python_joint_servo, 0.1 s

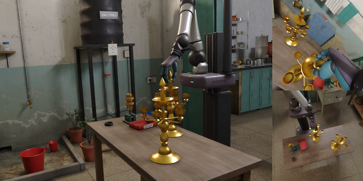R joints 22 9 65 130 113 -27 -95, 381 216 308, 0 0 -100, 98 22 0, 24, tips 16 28 124, 24 67 125, 6 66 125, -10 40 63, -21 39 57. Torso joints 736. Base. Camera 1010 1392 462, -34 -93 -15, -94 35 -5
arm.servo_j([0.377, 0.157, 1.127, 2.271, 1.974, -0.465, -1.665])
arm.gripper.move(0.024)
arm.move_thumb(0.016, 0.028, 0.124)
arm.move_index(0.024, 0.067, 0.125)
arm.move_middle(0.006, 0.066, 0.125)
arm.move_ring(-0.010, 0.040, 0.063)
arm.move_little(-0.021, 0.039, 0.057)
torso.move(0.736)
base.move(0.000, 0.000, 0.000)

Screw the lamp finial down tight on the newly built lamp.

arm.servo_j([0.127, 0.269, 1.049, 2.184, 1.968, -0.875, -1.239])
arm.gripper.move(0.009)
arm.move_thumb(0.015, 0.037, 0.122)
arm.move_index(0.023, 0.062, 0.124)
arm.move_middle(0.006, 0.061, 0.124)
arm.move_ring(-0.010, 0.040, 0.061)
arm.move_little(-0.020, 0.040, 0.055)
